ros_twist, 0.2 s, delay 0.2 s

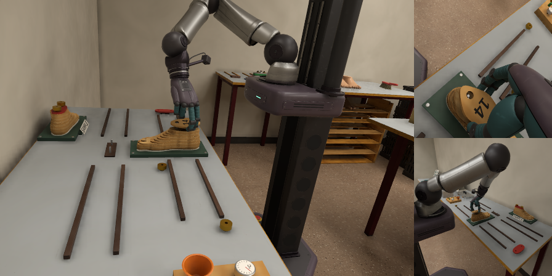R 395 102 100, -1 -23 -97, -26 94 -22, 49, tips 15 15 124, 24 78 125, 6 79 125, -10 42 56, -22 42 51. Base. Camera 561 948 378, -25 -90 -35, -97 23 10

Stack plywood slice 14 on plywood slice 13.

twist: {linear: {x: 0.001, y: -0.006, z: -0.006}, angular: {x: 0.20, y: 0.00, z: 0.00}}
gripper: {position: 0.034}
thumb: {thumb_x: 0.000, thumb_y: 0.000, thumb_z: 0.000}
index: {index_x: 0.000, index_y: 0.000, index_z: 0.000}
middle: {middle_x: 0.000, middle_y: 0.000, middle_z: 0.000}
ring: {ring_x: 0.000, ring_y: 0.000, ring_z: 0.000}
little: {little_x: 0.000, little_y: 0.000, little_z: 0.000}
cmd_vel: {linear: {x: 0.000, y: 0.000}, angular: {z: 0.00}}
